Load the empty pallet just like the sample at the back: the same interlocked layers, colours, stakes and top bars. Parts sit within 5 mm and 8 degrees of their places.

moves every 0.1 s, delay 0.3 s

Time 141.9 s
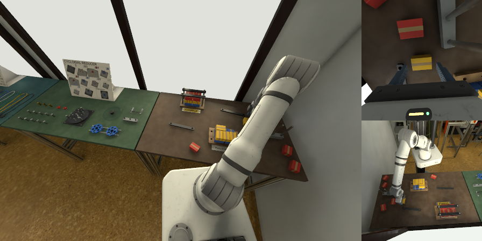C553 R624676388500600499470499405076e583554334

R500510500
hold
hold
hold
R500500500500500500483
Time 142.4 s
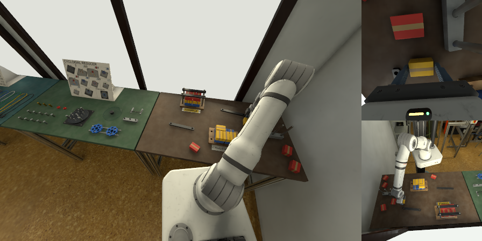C553 R624684388500600499471499404068e585558337

hold
hold
hold
hold
hold
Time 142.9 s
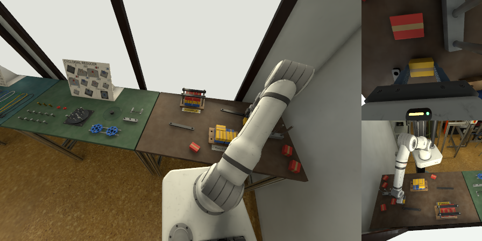C553 R624684388500600499471499404059e585558337

R497490498500503500500
R493479495500508500500
R483470488500519500500
R473469481500529500500
R468472477500535500500
R466475476500537500500
R466479475500538501500
R466481476500538501500
